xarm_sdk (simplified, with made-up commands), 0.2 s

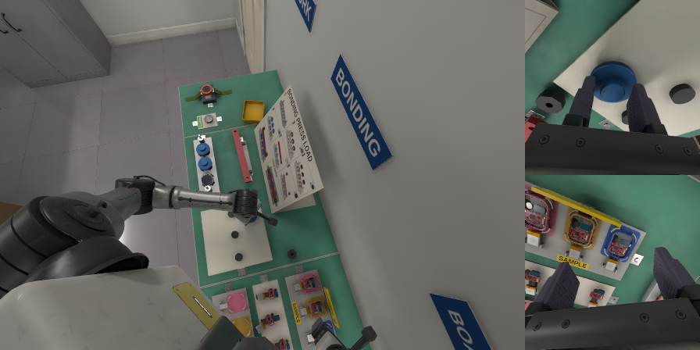R 160 -264 117, 18 -6 -98, -7 -100 5, 94. L 284 175 31, 1 0 -100, -100 -6 -1, 42. Base. Head 41 69. Camera 202 37 845, 27 24 -93, 65 -76 0
right.set_servo_cartesian([160.0, -264.3, 116.9, 177.0, -10.3, -3.3])
right.set_gripper_position(850)
left.set_servo_cartesian([283.6, 175.4, 31.2, -179.7, 0.1, -86.4])
left.set_gripper_position(379)
base.move(0.0, 0.0, 0.0)
head.move(40.8, 68.7)

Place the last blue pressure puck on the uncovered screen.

right.set_servo_cartesian([159.8, -264.1, 116.9, 177.1, -10.3, -3.3])
left.set_servo_cartesian([283.7, 175.5, 23.9, -179.7, 0.1, -86.3])
